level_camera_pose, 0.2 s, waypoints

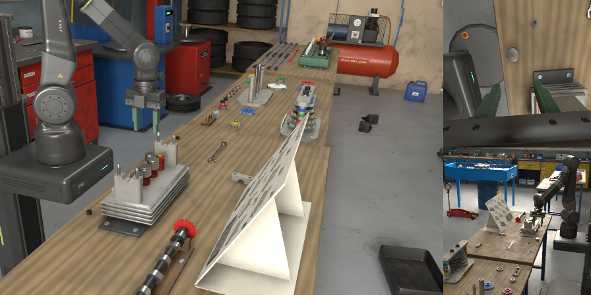R -208 450 1171, 0 100 -1, 96 0 -28, 52. Base. Camera 1400, 2 40 92, 100 -5 0
R448613543500600499596500472052 B500500500

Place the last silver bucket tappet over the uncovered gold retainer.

R449622551500600500596500472052
